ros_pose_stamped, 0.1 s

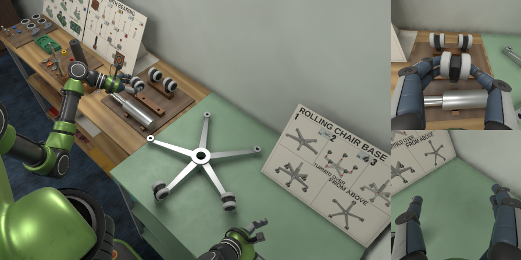R 450 -434 144, 64 -51 -57, -62 -79 0, 126, tips 0 -75 146, 12 74 147, -12 74 147. L 624 362 139, 82 -9 -56, -10 -99 1, 43, tips 0 29 145, 12 -31 147, -12 -31 147. Base. Camera 107 -479 1033, 45 43 -78, 68 -73 -1
right_pose: {position: {x: 0.4501, y: -0.4341, z: 0.1444}, orientation: {x: 0.838, y: -0.289, z: 0.436, w: 0.153}}
right_gripper: {position: 0.1261}
right_thumb: {thumb_x: 0.0000, thumb_y: -0.0749, thumb_z: 0.1456}
right_index: {index_x: 0.0115, index_y: 0.0737, index_z: 0.1467}
right_middle: {middle_x: -0.0115, middle_y: 0.0737, middle_z: 0.1467}
left_pose: {position: {x: 0.6245, y: 0.3616, z: 0.1388}, orientation: {x: 0.882, y: -0.044, z: 0.468, w: 0.027}}
left_gripper: {position: 0.0426}
left_thumb: {thumb_x: 0.0000, thumb_y: 0.0288, thumb_z: 0.1445}
left_index: {index_x: 0.0115, index_y: -0.0308, index_z: 0.1466}
left_middle: {middle_x: -0.0115, middle_y: -0.0310, middle_z: 0.1466}
base: {forward: 0.0000, left: 0.0000, turn_left: 0.000}

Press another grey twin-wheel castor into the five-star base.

right_pose: {position: {x: 0.4502, y: -0.4340, z: 0.1444}, orientation: {x: 0.839, y: -0.289, z: 0.436, w: 0.152}}
right_index: {index_x: 0.0115, index_y: 0.0736, index_z: 0.1468}
right_middle: {middle_x: -0.0115, middle_y: 0.0736, middle_z: 0.1468}
left_pose: {position: {x: 0.6015, y: 0.3017, z: 0.1400}, orientation: {x: 0.878, y: -0.068, z: 0.472, w: 0.048}}
left_gripper: {position: 0.0280}
left_thumb: {thumb_x: 0.0000, thumb_y: 0.0025, thumb_z: 0.1349}
left_index: {index_x: 0.0115, index_y: -0.0068, index_z: 0.1396}
left_middle: {middle_x: -0.0115, middle_y: -0.0069, middle_z: 0.1396}
base: {forward: 0.0001, left: 0.0000, turn_left: 0.000}
